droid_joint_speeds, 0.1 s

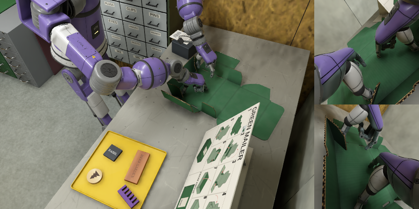R joints 81 18 -98 81 42 -39 42, 506 69 10, 3 3 -100, 74 67 5, 79, tips 15 -20 118, 15 104 124, 6 44 74, -10 40 66. L joints 93 51 -109 101 39 -38 61, 505 182 43, 0 0 -100, -95 31 0, 47, tips 10 -5 123, 15 -89 124, 6 -44 74, -10 -40 66. Torso joints 505. Base. Camera 799 -704 914, -35 53 -77, 87 50 -5

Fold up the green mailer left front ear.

[0.00, 0.00, 0.00, -0.01, 0.01, 0.01, -0.01, 0.34, 0.000, 0.000, 0.000, 0.000, 0.000, 0.000, 0.000, 0.000, 0.000, 0.000, 0.000, 0.000, -0.03, 0.03, 0.02, 0.09, -0.08, -0.06, 0.07, 0.52, 0.000, 0.000, 0.000, 0.000, 0.000, 0.000, 0.000, 0.000, 0.000, 0.000, 0.000, 0.000, 0.000, 0.000, 0.000, 0.00]
